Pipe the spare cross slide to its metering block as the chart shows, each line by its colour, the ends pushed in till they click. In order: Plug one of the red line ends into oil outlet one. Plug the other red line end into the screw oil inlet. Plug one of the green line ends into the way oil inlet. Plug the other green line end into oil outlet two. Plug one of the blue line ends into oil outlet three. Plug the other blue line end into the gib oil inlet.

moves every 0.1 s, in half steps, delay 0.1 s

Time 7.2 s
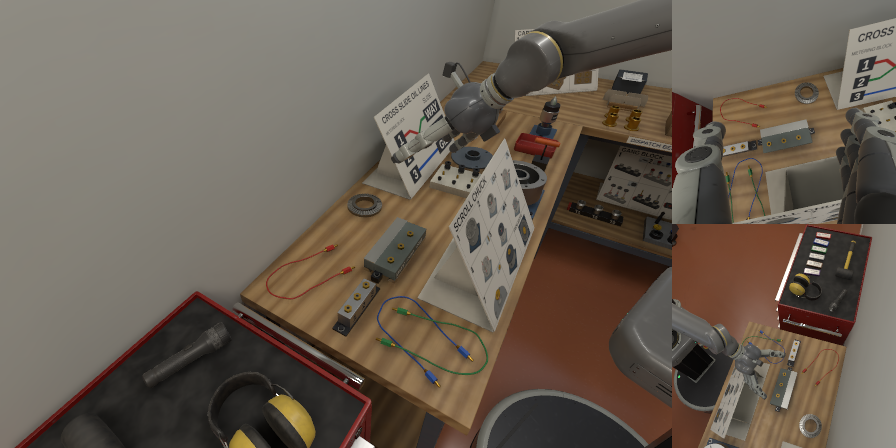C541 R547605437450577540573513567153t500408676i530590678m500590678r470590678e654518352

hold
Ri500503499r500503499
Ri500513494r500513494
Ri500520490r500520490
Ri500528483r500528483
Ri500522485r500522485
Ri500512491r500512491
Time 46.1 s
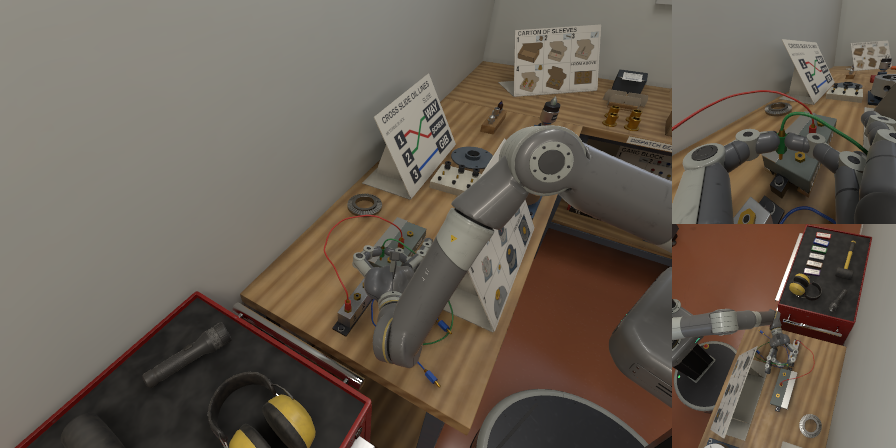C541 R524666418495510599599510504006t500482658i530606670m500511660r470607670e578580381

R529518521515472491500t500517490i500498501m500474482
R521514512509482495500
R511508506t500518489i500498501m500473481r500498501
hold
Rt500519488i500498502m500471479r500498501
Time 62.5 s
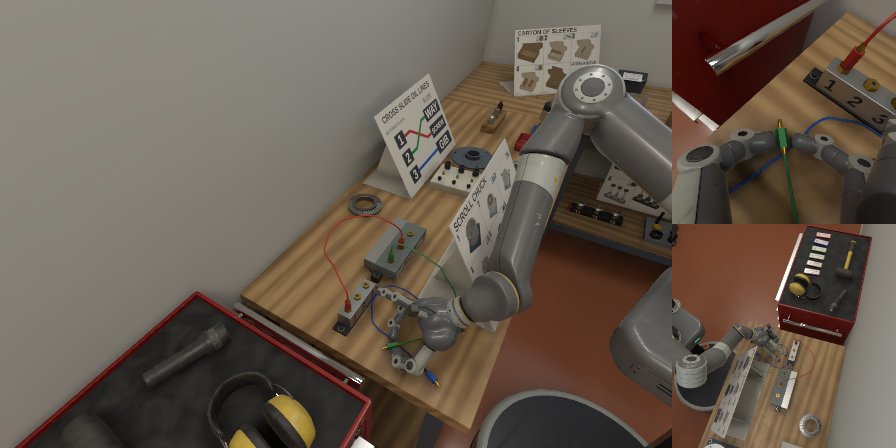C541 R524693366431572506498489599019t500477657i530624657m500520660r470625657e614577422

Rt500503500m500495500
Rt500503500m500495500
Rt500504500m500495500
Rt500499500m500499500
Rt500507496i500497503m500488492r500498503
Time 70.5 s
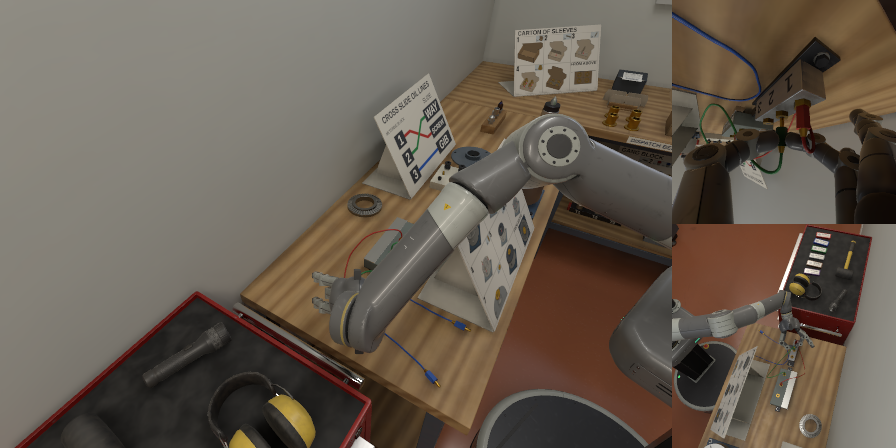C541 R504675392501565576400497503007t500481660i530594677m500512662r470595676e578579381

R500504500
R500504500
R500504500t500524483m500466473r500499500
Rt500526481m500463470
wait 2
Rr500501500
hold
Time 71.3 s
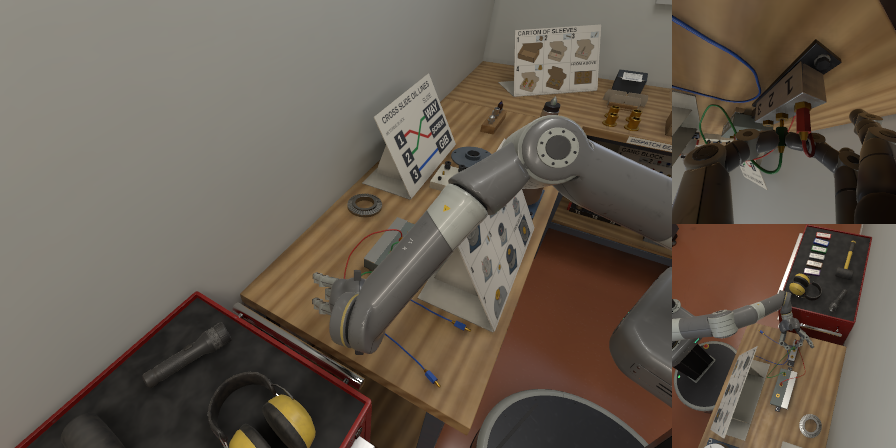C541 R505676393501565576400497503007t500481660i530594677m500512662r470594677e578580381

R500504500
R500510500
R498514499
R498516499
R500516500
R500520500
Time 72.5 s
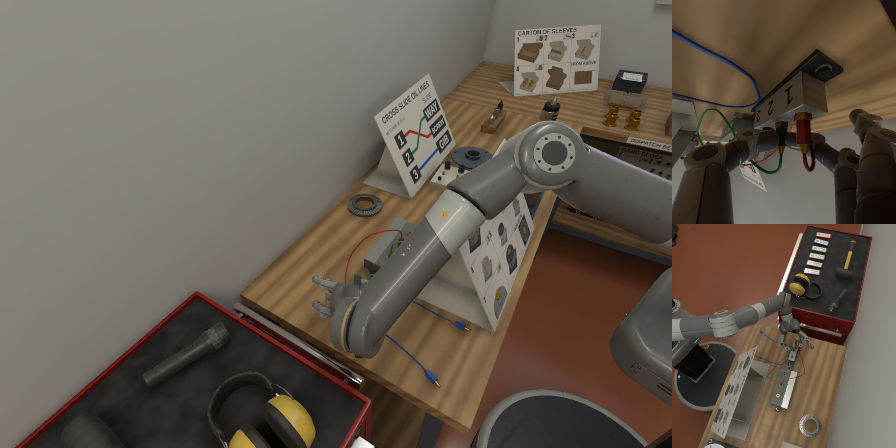C541 R505679393501565576400497503007t500481660i530594677m500512662r470595677e577582381

Rt500501496i500520488m500500495r500520489
R500506497t500495498i500522487m500509498r500526483
R499498494i500519487m500511499r500519486
R500480490t500498499i500512491m500508501
R503462487t500495500m500510501
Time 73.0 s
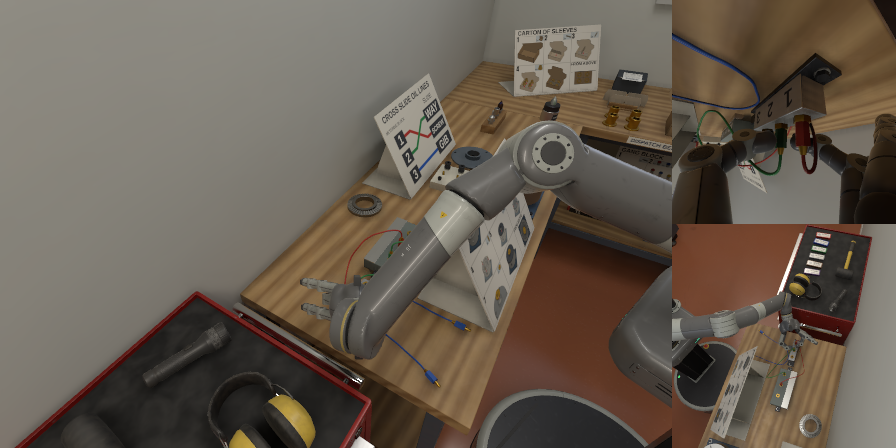C541 R504679392501565576400497503019t500478658i530621661m500520660r470622659e577581381

R504450485m500508500e511472496
R502436481t500497500i500501499e515464494
R504430480500500503500i500501499e517456488
R503440474501496514500m500499500e522452492
R501462473503492528500m500496500
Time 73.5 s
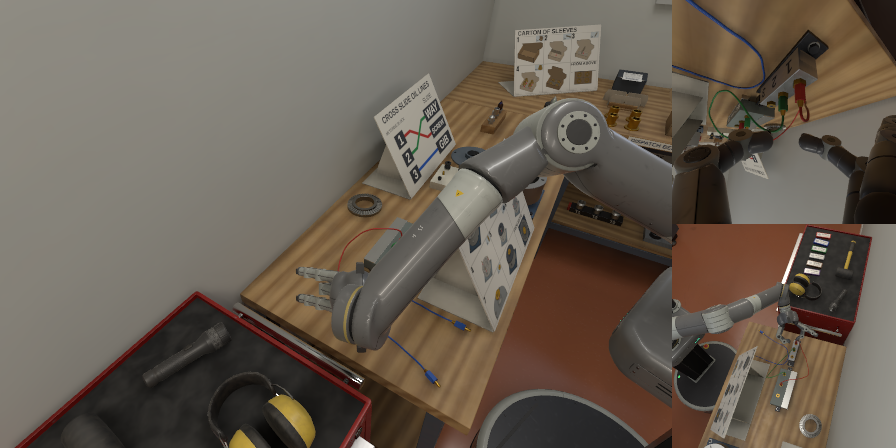C541 R505663387498565576400495502031t500475658i530623658m500528660r470625657e581572379

R499488473502490545500
R496506473496488556500m500497500
R498516477487486557500m500498500e533474532
R501520483478484552500i500502498e538482549
R505520484470478540500e548484565
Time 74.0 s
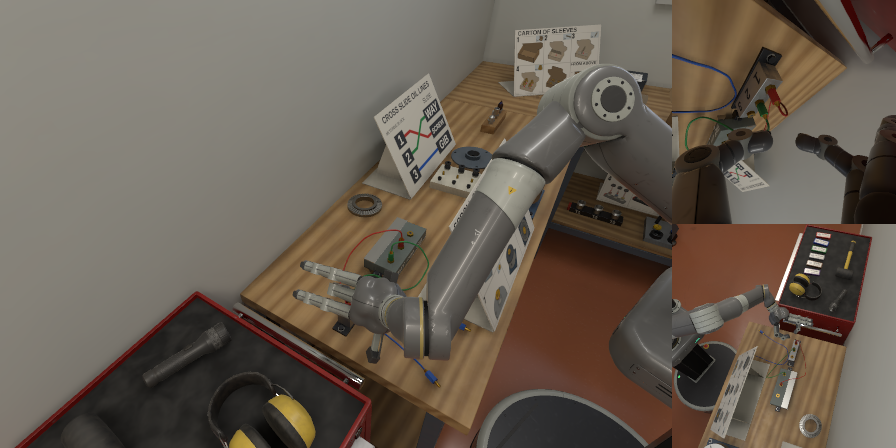C541 R504662379461559570413450494027t500474658i530623658m500524660r470625657e589561382

R511516480467470528500e561486578
R517510473469460516500e571490587
R523506465475450505500e579494587
R530504457483442496500e581496578
R532504451489436494500e577500568
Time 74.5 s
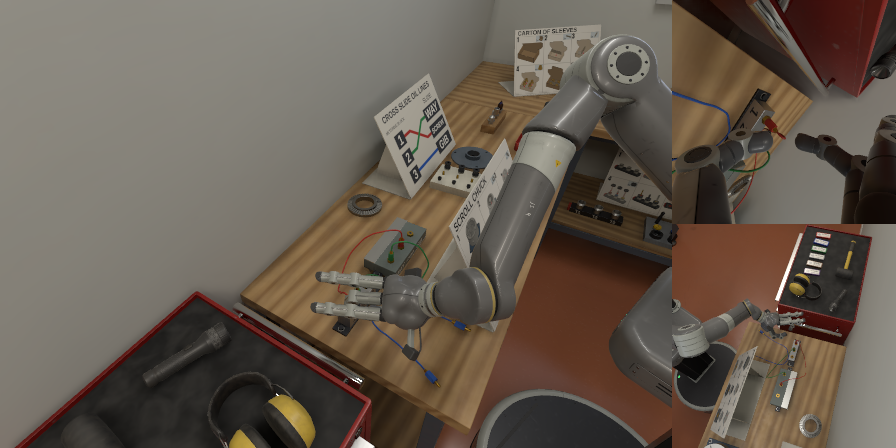C541 R508665371432565534428434481026t500474658i530623659m500524660r470625657e605558401

R533504447496434492500e569500554
R537506445502434491500
R537504445504436493500
R537504448502438491500
R535508454500444490500
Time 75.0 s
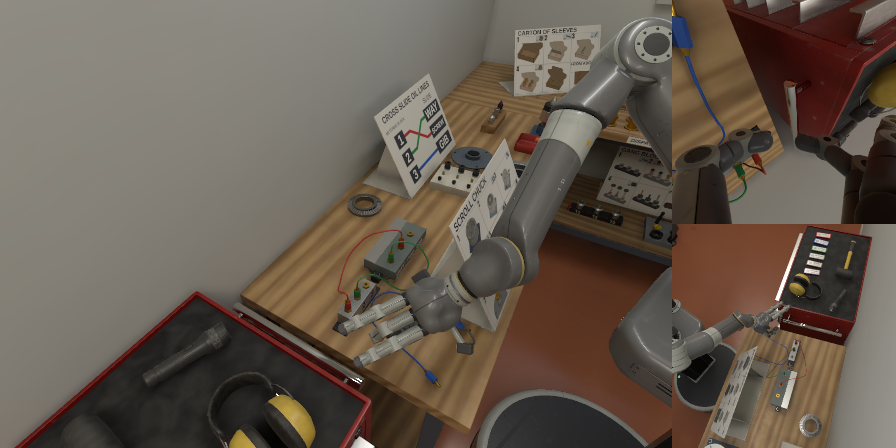C541 R518667354430571491446439442026t500474658i530623659m500524660r470625657e621556412

R533510460496450489500
R528510469493460487500
R525508476493468484500
R521508484491474480500
R517508488488480477500
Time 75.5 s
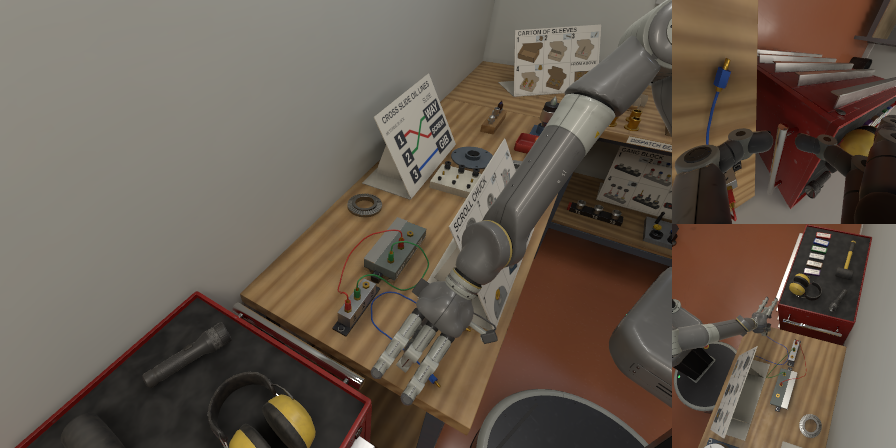C541 R527670344448577463465441427026t500474658i530623659m500524660r470625657e623545402

R515508494486486473500
R516512500485490467500
R516514505484496459500
R517518511485500452500e443514453
R516520515487504446500e438528465
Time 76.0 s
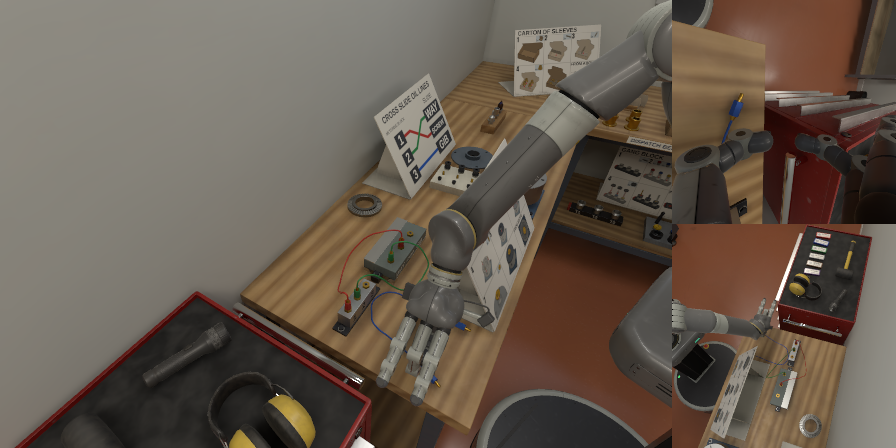C541 R533673343477582447453444432026t500474658i530623659m500524660r470625657e613540385

R513522519490508443500
R511526522492512440500
R511526522495514439500
R510528519499512445500
R509526515501510454500
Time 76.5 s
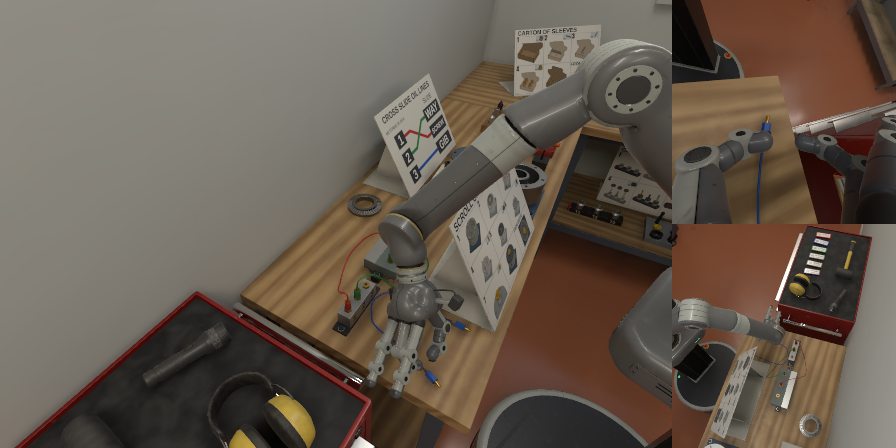C541 R538680348517579441423473443026t500474658i530623659m500524660r470625657e596552380

R506522508500508469500
R505518504501504483500
R504512501501502493500
hold
hold
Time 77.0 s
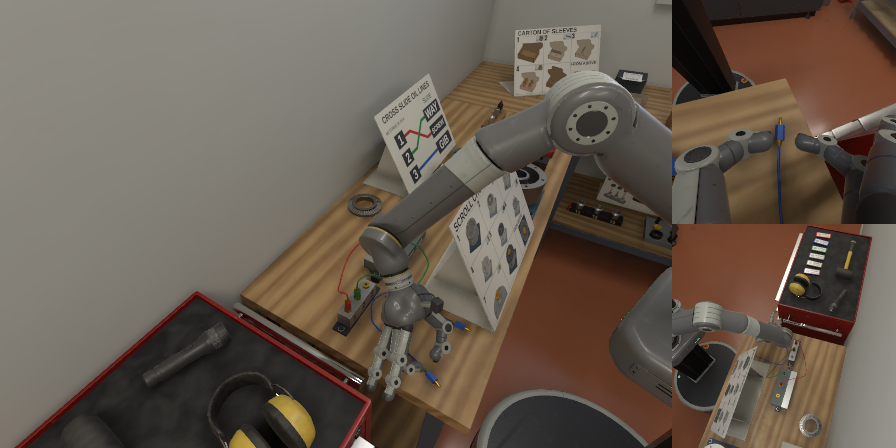C541 R540684350530574440416491447026t500474658i530623659m500524660r470625657e587562380

hold
hold
hold
R498498499
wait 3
R504508495500498500500
R506518492
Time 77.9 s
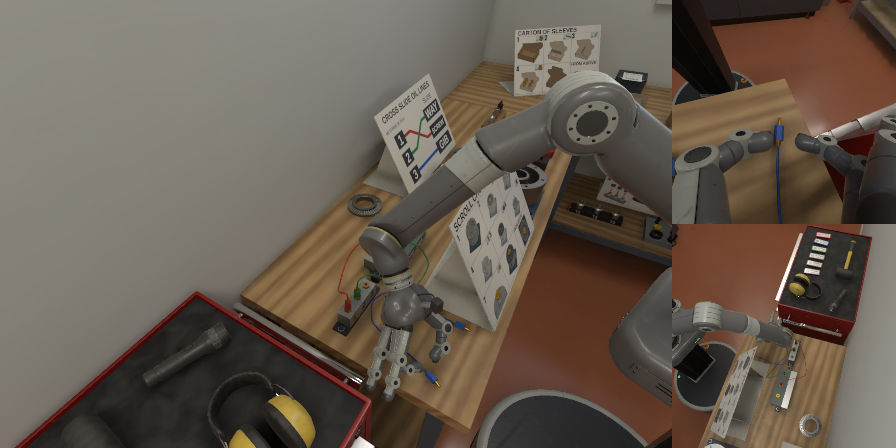C541 R540684349530574440416490447026t500474658i530623659m500524660r470625657e587562380

R508526491499498502500
R506526492499498502500
R504524495
R503520497
R501514498
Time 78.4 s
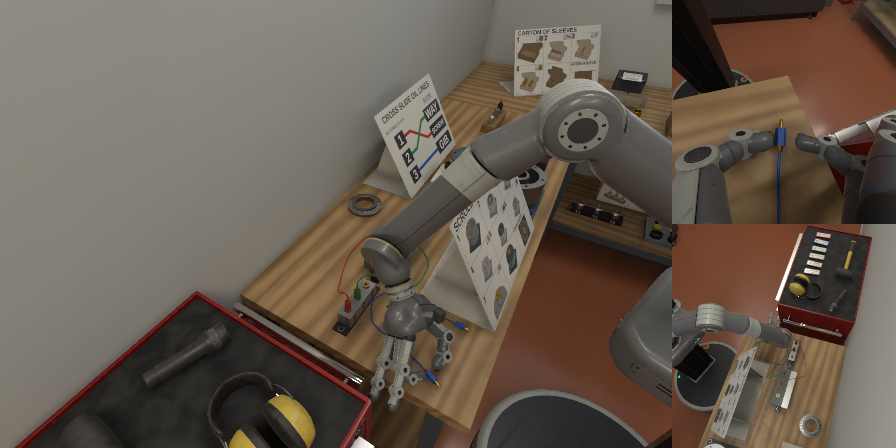C541 R541690347531574440417490445026t500474658i530623659m500524660r470625657e585565380

R502508501
R500506500
R500504500
hold
Rt500503500i500502498m500496500
Rt500504500m500495500
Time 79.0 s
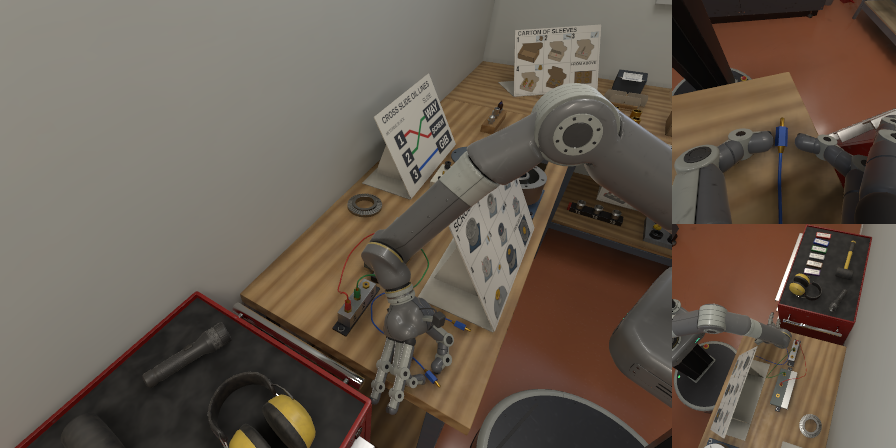C541 R542693347531574440417490445026t500475657i530623659m500524660r470625657e584567380

hold
Rt500503500m500495500
Rt500503500m500495500
Rm500495500
Rt500503500m500495500
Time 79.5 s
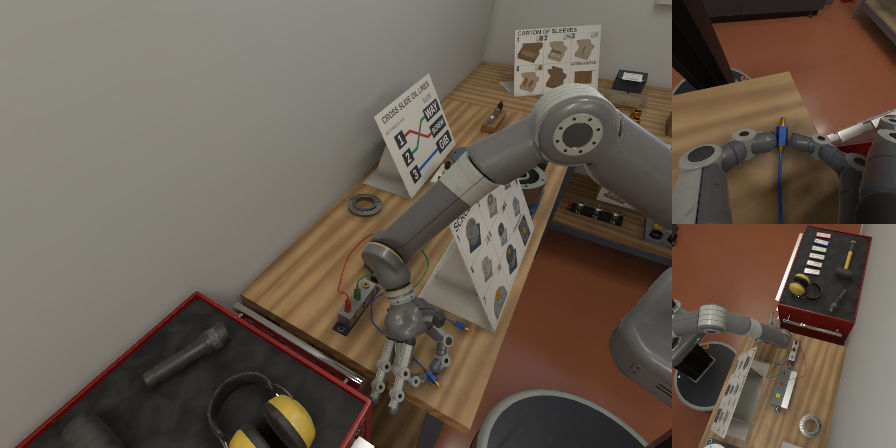C541 R542693347530574440417490445014t500479657i530622660m500516660r470625657e584567380

Rt500504500m500495500
Rm500495500
Rt500499500m500499499
Rt500507496i500501499m500487492r500498502
Rt500515491i500497502m500475482r500494505
Rt500521486i500494505m500467474r500491508
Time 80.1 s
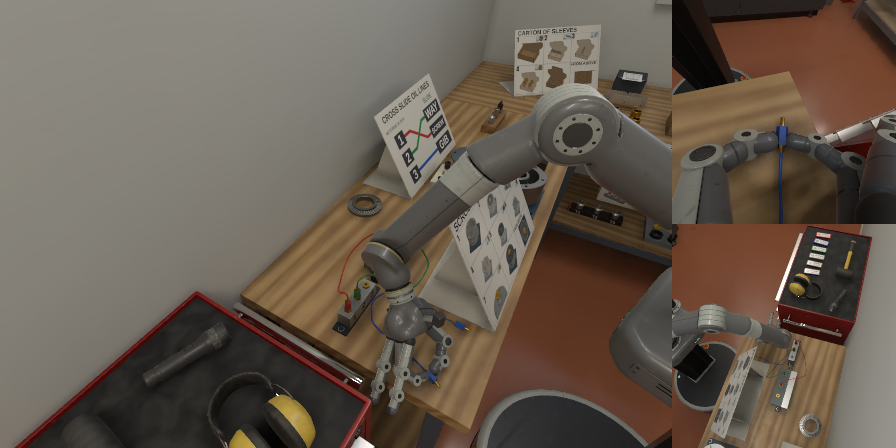C541 R541693347530574440417490445009t500481657i530622660m500512660r470625657e584567380

R500496500i500492506r500492507
R500490500t500523486i500494504m500466474r500492506
R501482498t500522486i500495503m500468475r500492506
R503476500t500519488i500497502m500472479r500492506
R502472501t500515491i500498501m500476483r500494504
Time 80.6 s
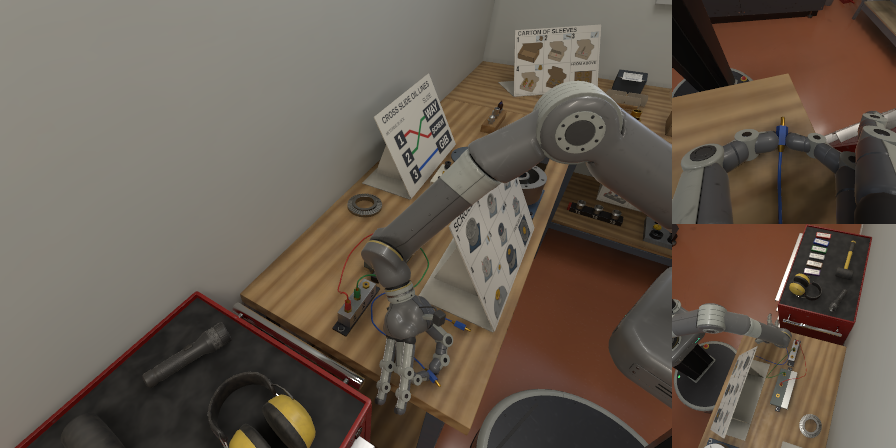C541 R542691347530574440417490445008t500481658i530606671m500512661r470610669e585565380

R500472500t500512493m500480487
R500484500t500511494i500503498m500482489r500499501
R500494500r500501499
hold
Ri500506496r500503498
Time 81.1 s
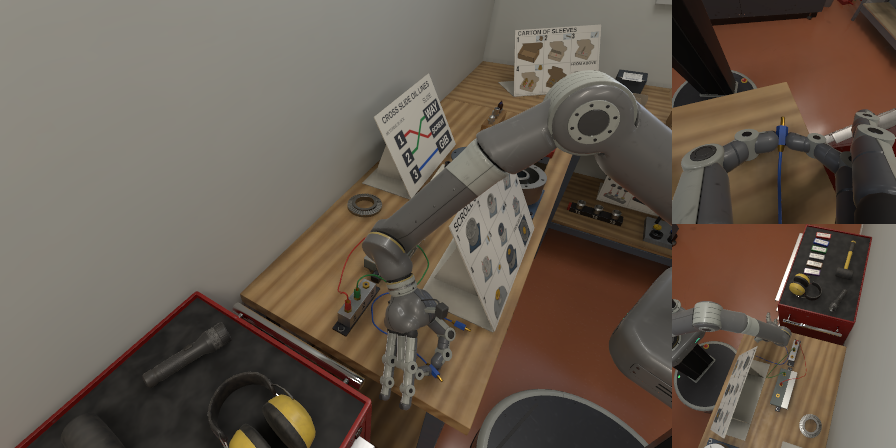C541 R542686347530574440417490445008t500481658i530601675m500512661r470605673e587562380

R500498500e497500495
R501488498497502503500e505488497
R501472493496506505500
R493448487495516506500
R480430481498526506500
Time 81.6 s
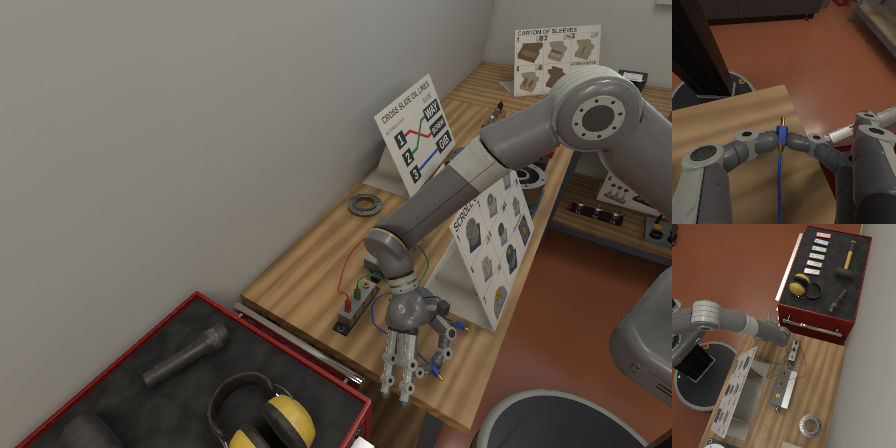C541 R542683346528574438416487447008t500481658i530602674m500512661r470605672e589559379

R462424480503532503500
R446424477504536498500t500512492i500506496m500480487
R438428478505540494500
R434432480505540494500t500515491m500477484
R432434478505540494500t500517489m500474481
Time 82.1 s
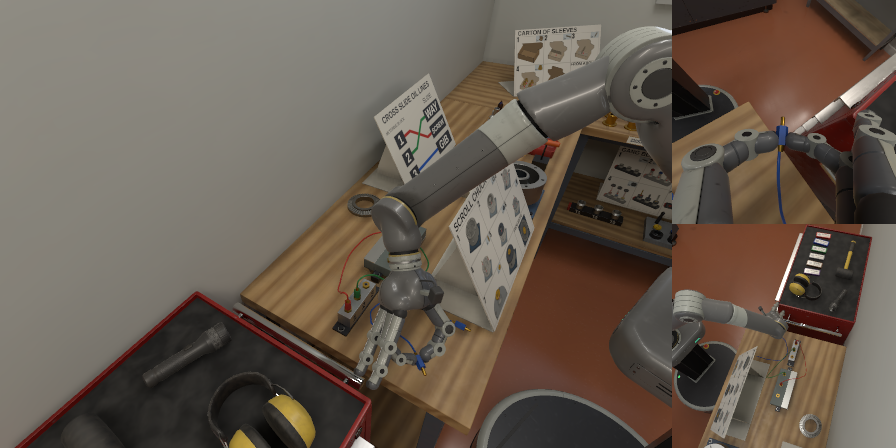C541 R529663341507575435404488476008t500481658i530603674m500512661r470605672e598546373

R431436477505540494500t500519488m500471479
R428438477504540495500t500521486m500468475
R428440477503540497500t500523484m500466472
R428442477503538497500e507486459
R428442475503538497500
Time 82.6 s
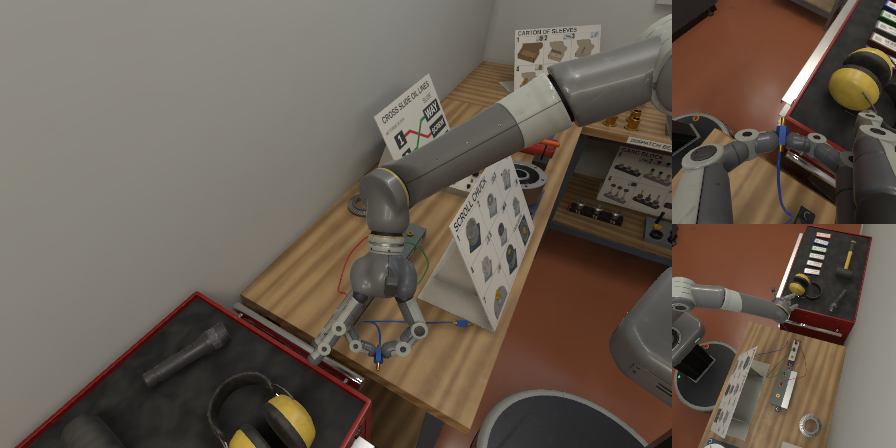C541 R509645335487578439401494513008t500481658i530603673m500512661r470605672e602540363

R427442472501536498500
R429442473502536501500
R429442473502534504500
R430444469503532505500
R431448467505530507500
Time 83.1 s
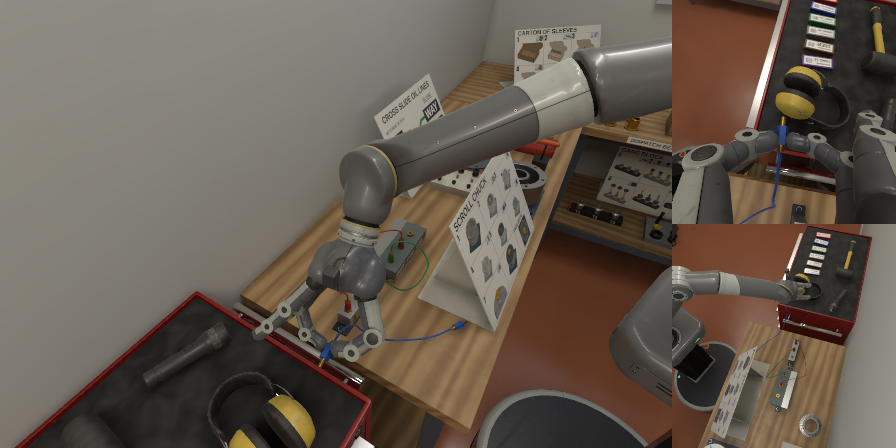C541 R489629328469580448411495546008t500481659i530603673m500512661r470605672e602538353

R437452469504526508500
R445458473504522508500
R454466478504518508500
R463474482502514507500
R472478487502510504500
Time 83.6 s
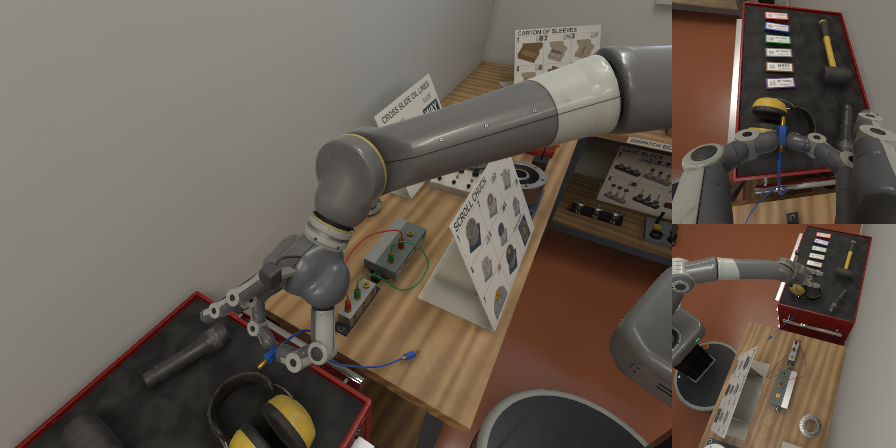C541 R472616320454579460425489565008t500481659i530603673m500512661r470605672e600539344

R481484492502508504500t500520486i500503498m500469476r500502499
R489492494t500517489i500501499m500473481r500499500
Rt500513491i500500499m500478485r500498501
R500498500t500511493i500502498m500482488r500499500
Ri500506496r500497501
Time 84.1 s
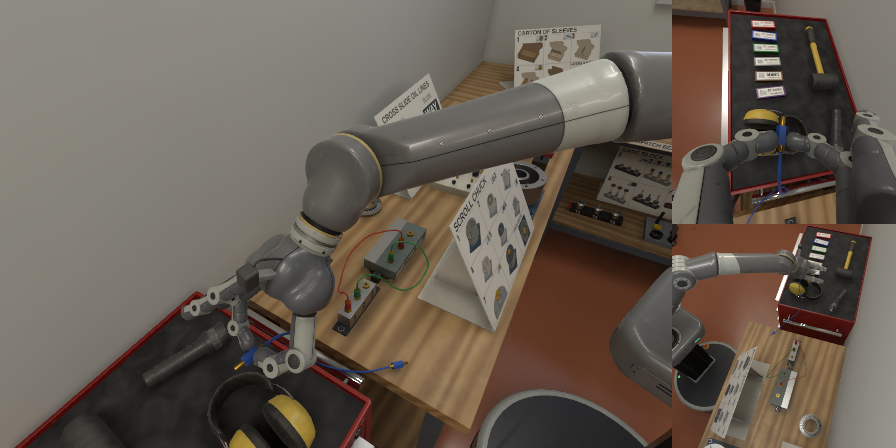C541 R467613318450578463429486569008t500481659i530600675m500512661r470604673e599540341

hold
Ri500509495r500497502
R502500501r500496502
R506494505
R514484509503502500500r500499500
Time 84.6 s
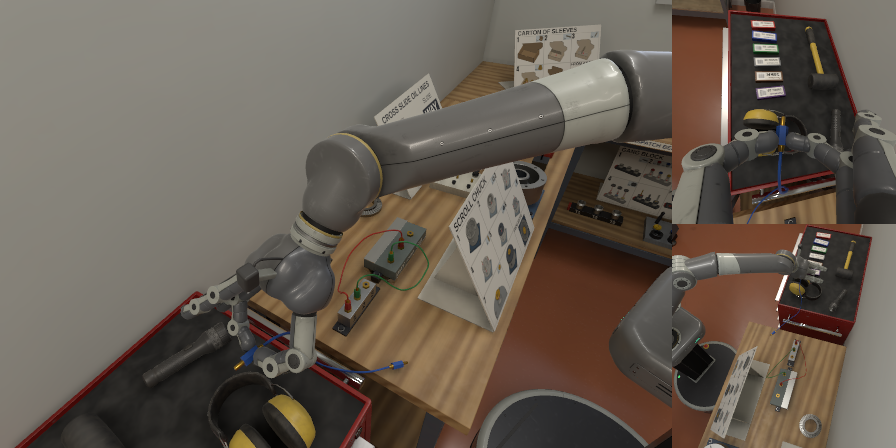C541 R467613318449578463429486569008t500481658i530603673m500512661r470600675e599540341

R527470517507502498500i500503498r500499500
R541456523509502495500
R551446529511502493500t500512492m500480487r500498501
R557442531512502492500t500514491m500477484r500498501
R562440532513504490500t500517489m500474481
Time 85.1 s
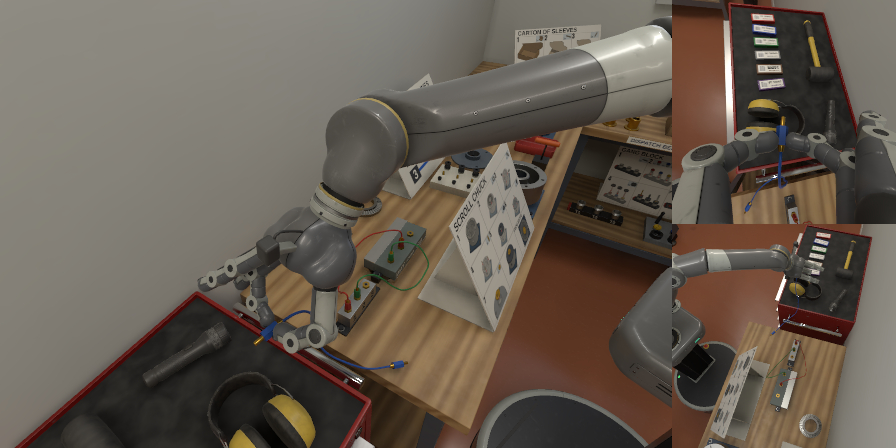C541 R476604323451581469430484569008t500481658i530605672m500512661r470597676e607534341

R563442531514504489500t500519487m500471478
R564444529516502487500t500521486m500468475
R566448533516504487500t500523484m500466472r500499500
R570452531514504486500
R574458532514504486500
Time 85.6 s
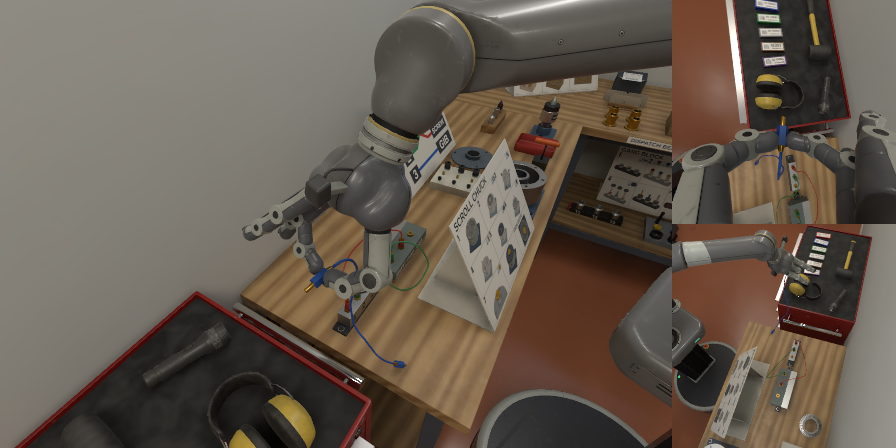C541 R493588332458589482431481570008t500481659i530605672m500512661r470595676e621526340

R573466531513504487500
R573474531510504490500
R568482530508502494500
R563488528505502494500
R557492525504502495500
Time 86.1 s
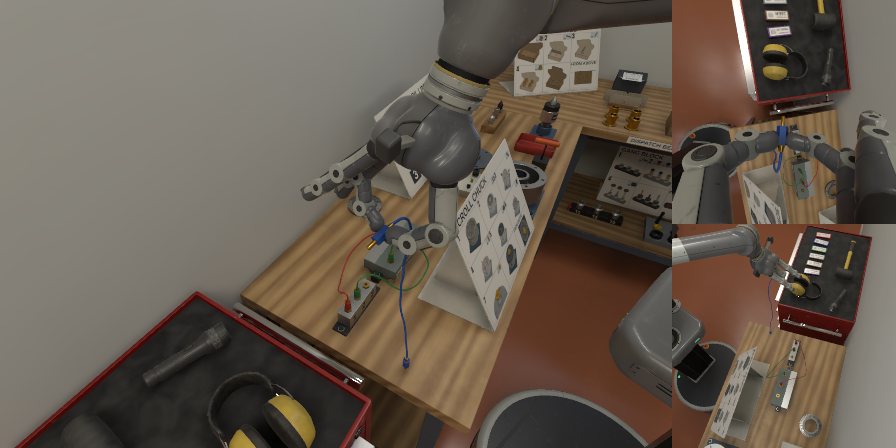C541 R513580340465593492432480570008t500482659i530605672m500512661r470594676e636521342

R549494522504502498500
R543496520
R536496516t500521485m500467474
R528498513501502498500t500518488i500500499m500471479r500496502
R521500509t500515490i500499500m500476483r500494502
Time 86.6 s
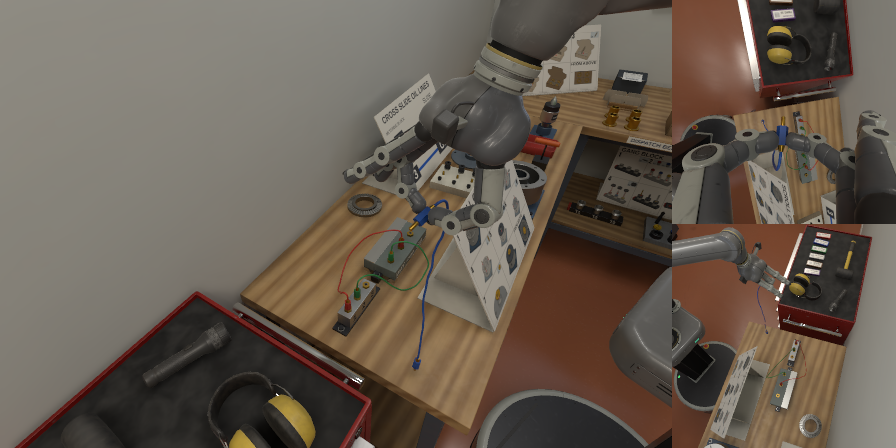C541 R526578346466594495433479571008t500482659i530605672m500512661r470594676e649518345

R515500504t500512492m500481487
R509500505t500511493i500504497m500482489r500499500
Ri500507496r500503499
hold
Ri500507495r500504499
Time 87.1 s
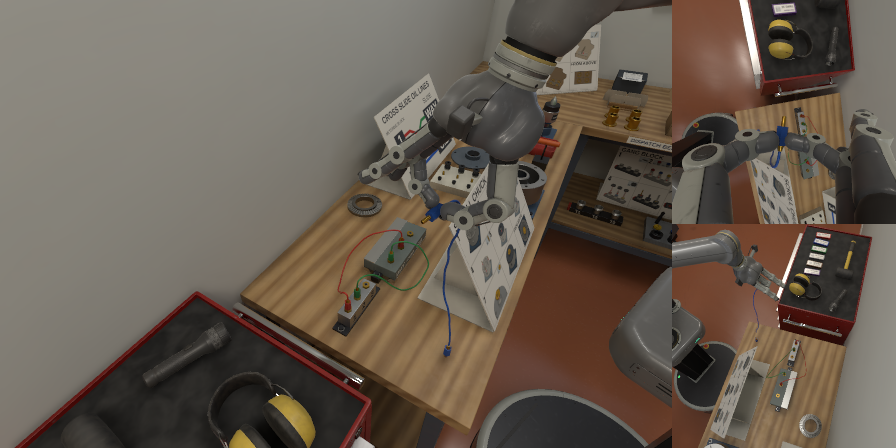C541 R530578348466594495433479571007t500482658i530600675m500511660r470590678e652518346

hold
hold
hold
hold
hold
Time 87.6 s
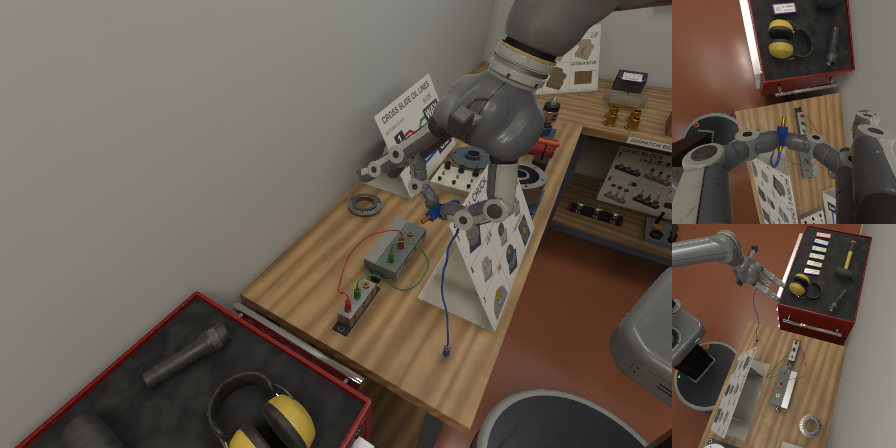C541 R530578348466594495433479571007t500482658i530601674m500511660r470594677e652518346

hold
hold
R500502503500496500500
R498504509500492500500
R495510516497484497500
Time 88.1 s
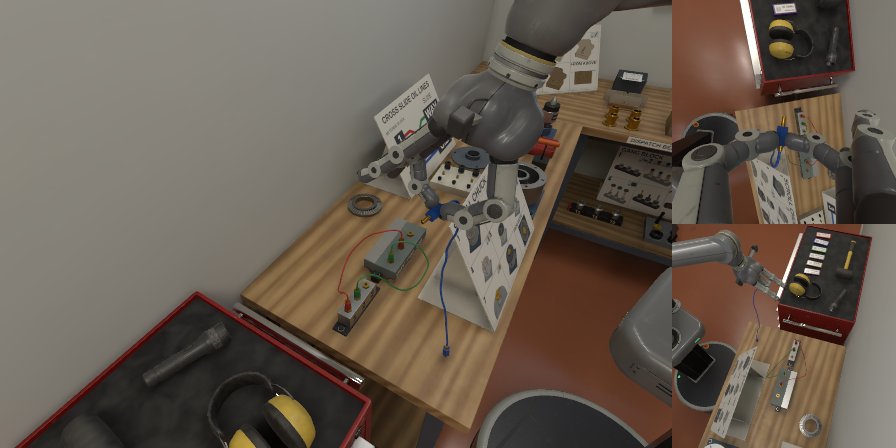C541 R530578348466594495432479570007t500482658i530601675m500511660r470594677e652518346

R491516521495476496500
R487526528494468495500t500513491i500507496m500480487r500501499
R488532531493462496500t500515490m500477485
R489542530490458497500t500517488m500474482
R493552525488456498500t500519486m500471478e445514501
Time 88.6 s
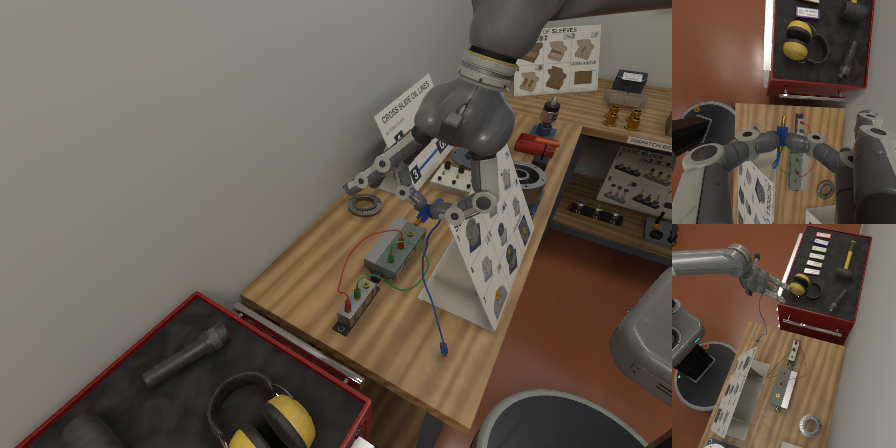C541 R527584354472594483416484552006t500482658i530604673m500511660r470594676e644519347

R495566516486454501500t500521484m500469475
R497578503486454501500t500522484m500467474
R503586497486456501500
R506592489485458503500
R510594485486458501500
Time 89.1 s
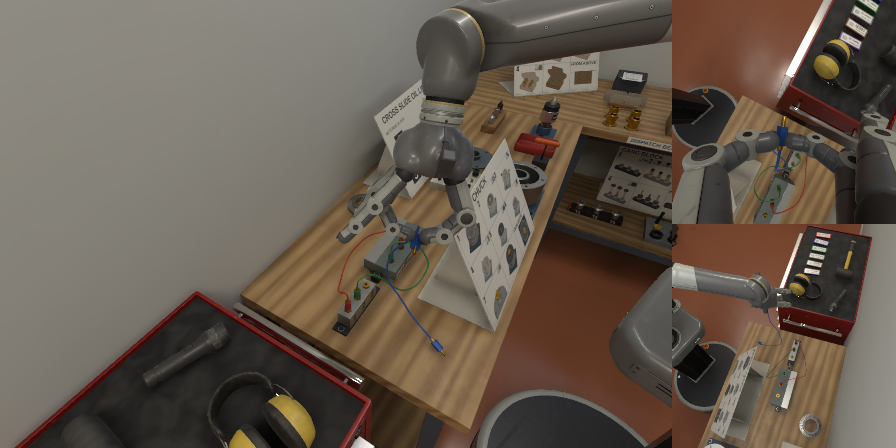C541 R526603357484591461402489513006t500482659i530607671m500511660r470595676e628523349

R514594483487458500500
R515596481486460499500
R517596483487460497500e433538513
R518594484488460496500
R517596483488460493500
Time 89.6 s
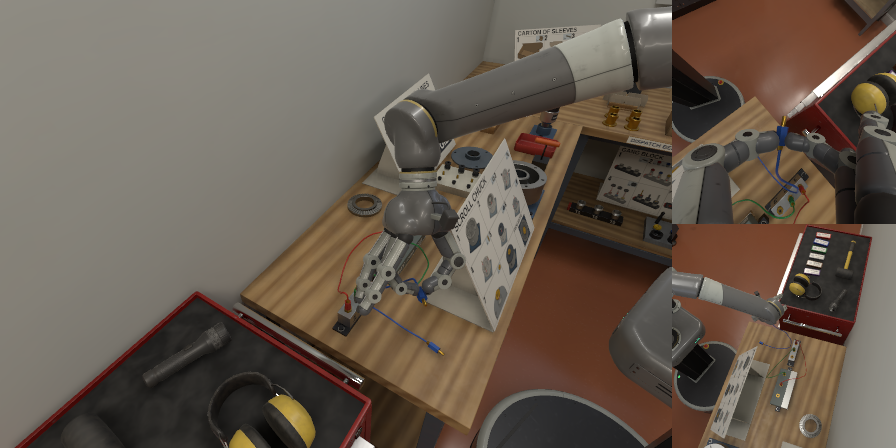C541 R531630352503584447404488475006t500482659i530607671m500511660r470595676e612532353

R520596485488462493500
R520596488488464493500
R521596486491468492500
R519598487492472494500e441562506
R519598487494476495500t500523483m500468475e448560501
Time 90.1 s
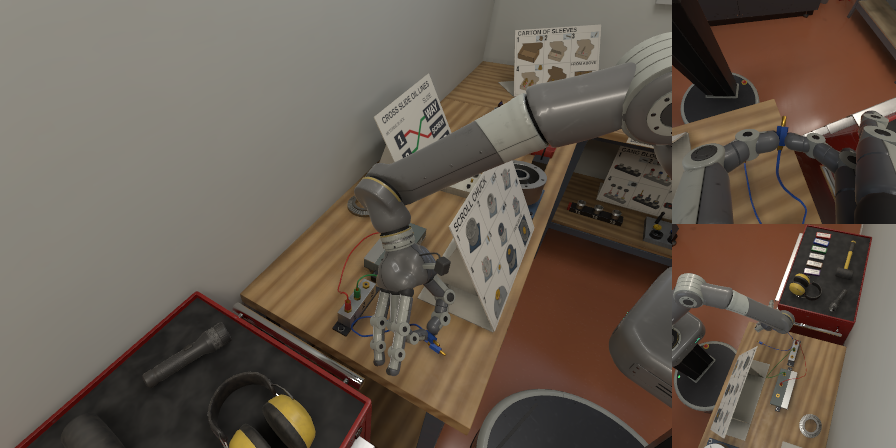C541 R536657347529577443418490444006t500482659i530607671m500511660r470595676e593547359

R517596488495480496500e453558503
R516588490497486497500e462554502
R515578491498488499500e469548500
R512562492498490499500e474540500
R509548495498494499500e482530500
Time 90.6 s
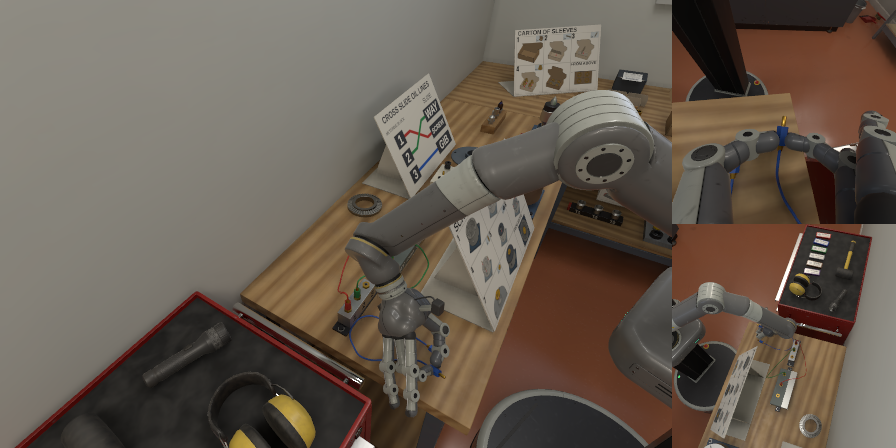C541 R541682344543572446429490430006t500482659i530607671m500511660r470595676e580564360

R507532498500498500500t500521484m500469477r500499501
R504520498500498500500t500519486i500499501m500474481r500495502
R501514498t500515489i500497502m500478486r500492503
R500514500t500512491m500483490
R499512502t500511492i500499500m500485491r500499500
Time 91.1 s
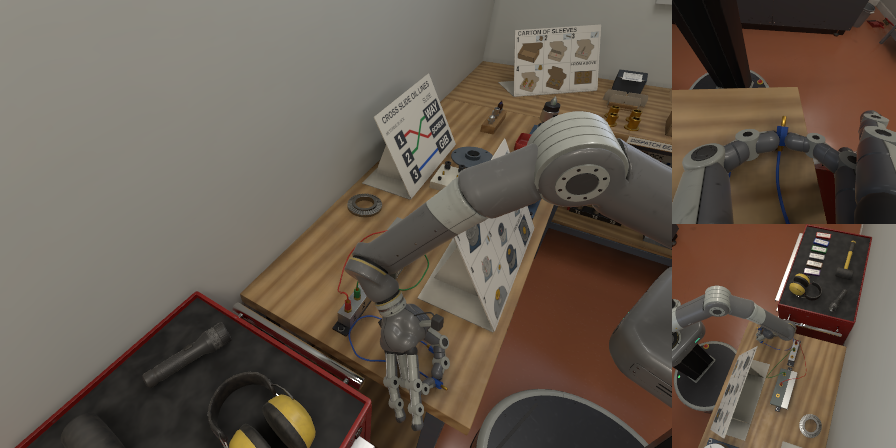C541 R543691343545571447432490428006t500482659i530606672m500511661r470591678e577570360

R499508502t500509494i500501499m500488493r500502499
Rt500503498i500501499m500496498r500502500
Rt500499501m500499500r500500501
Rt500497501m500501500r500499500
Rt500496501i500505497m500503500r500499500
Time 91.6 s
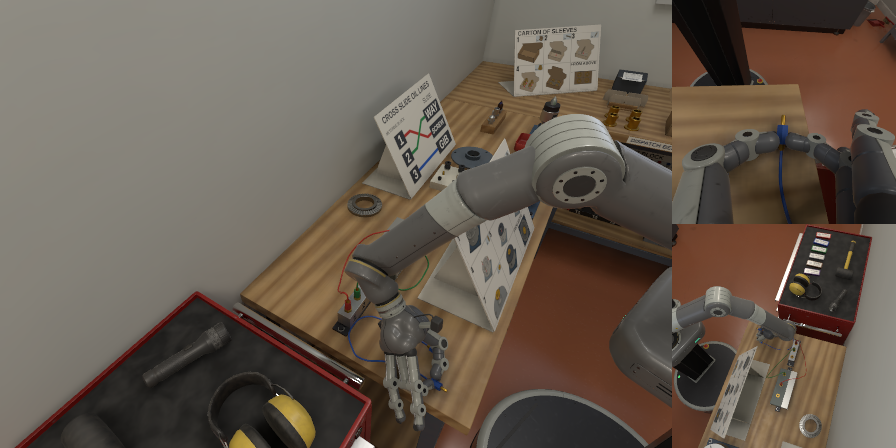C541 R543692343545572447431490428007t500482658i530600675m500512661r470590678e576570361

R501504498t500495500m500505500
Rt500493500i500515490m500510500r500516492
Ri500512492m500508499r500517492
Rt500495500i500517488r500523488
Ri500511492r500517489
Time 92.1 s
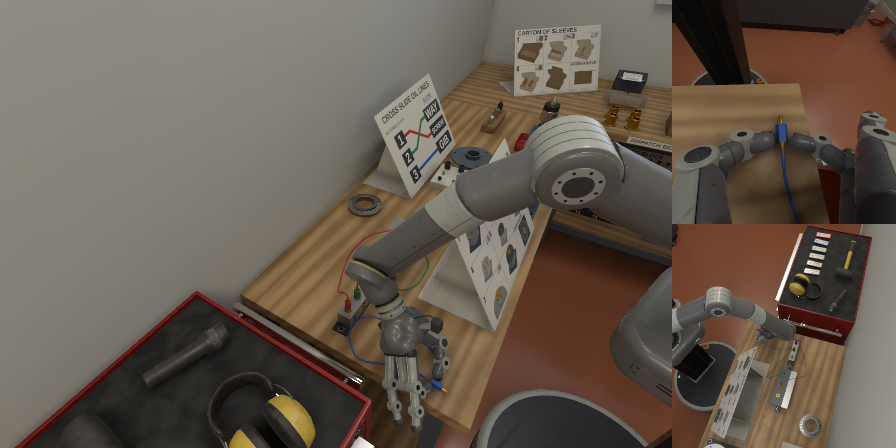C541 R543692343545572447432490428022t500475658i530608670m500520661r470600673e576571361

Rt500498500r500515489
Ri500505496r500512491
Ri500505495r500508494
Rt500501500i500505495r500504497
Ri500505496r500501499
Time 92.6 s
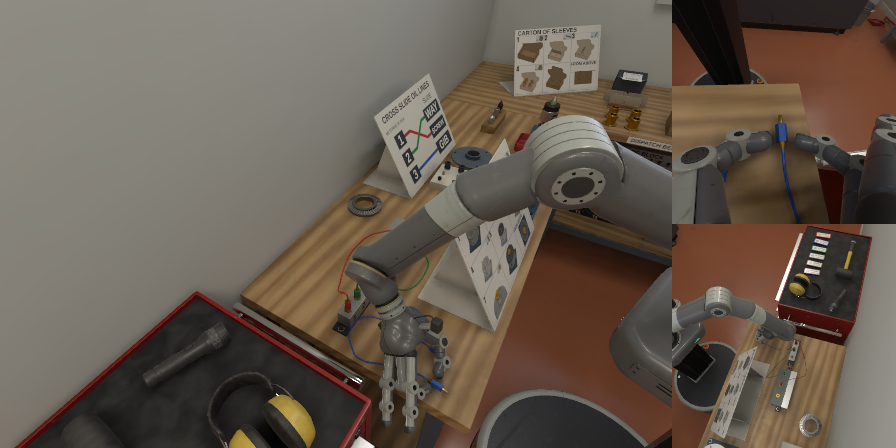C541 R543692343545572447432490428027t500472658i530619662m500522660r470624658e576571361

R500500500499498502500i500506495
R501500498497490500500t500502500i500505496
R505500497497482497500i500504496
R504502495495484496500t500502500
R503502497497488497500
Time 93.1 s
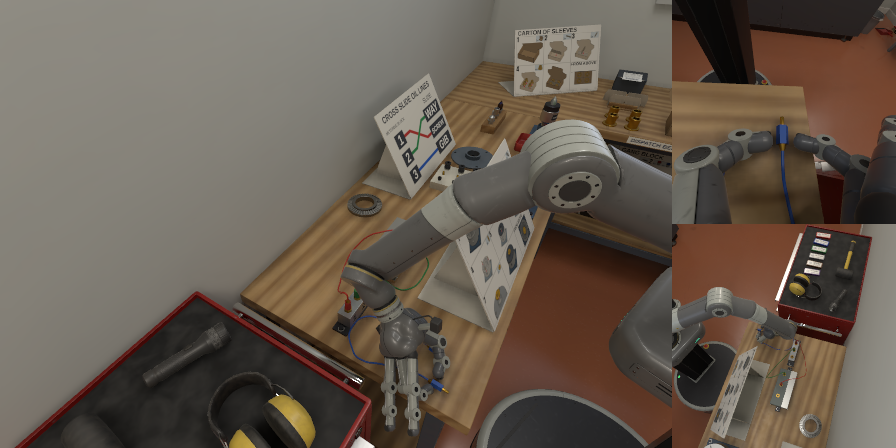C541 R543692343550570450438489422025t500474658i530623658m500522660r470624657e575572360

R503502500498494499500
Rt500500501
hold
Rt500503501m500496500
Rt500504500m500495500
Rt500504500
Rt500504500m500495500
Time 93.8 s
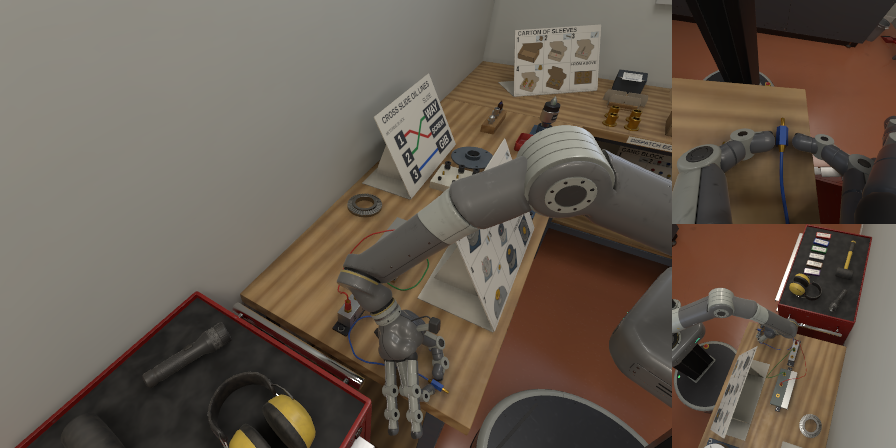C541 R544693343553569451441489420019t500477658i530625657m500519660r470624657e574574360

R500502500m500495500
Rt500503500m500495500
Rt500503500m500495500
Rt500504500m500495500
Rt500503498i500499501m500494496r500499501
